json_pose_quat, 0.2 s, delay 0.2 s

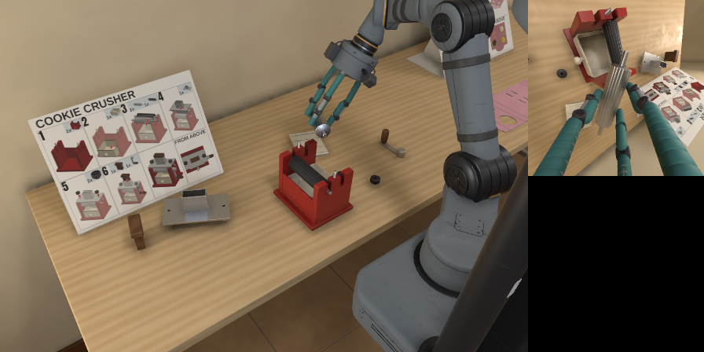R 547 -48 202, 10 53 -84, -48 77 42, 54. Base. Camera -187 591 872, 62 -40 -67, -55 -83 -1
{"arm": {"position": [0.547, -0.048, 0.202], "rotation": [0.116, -0.228, 0.933, 0.254], "gripper": 0.054}, "base": [0.000, 0.000, 0.000]}

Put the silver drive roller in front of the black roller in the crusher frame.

{"arm": {"position": [0.502, -0.024, 0.206], "rotation": [0.149, -0.351, 0.872, 0.307], "gripper": 0.044}}
